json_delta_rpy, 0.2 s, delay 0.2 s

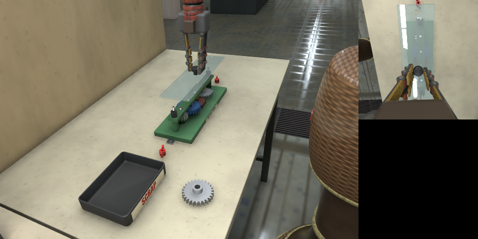R 591 53 187, 1 0 -100, 98 19 1, 28. Base. Camera 83 808 571, 52 -65 -55, -81 -58 -8

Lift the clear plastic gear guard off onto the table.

{"arm": {"position": {"x": -43.5, "y": -6.9, "z": -13.1}, "grip": 0.15}}
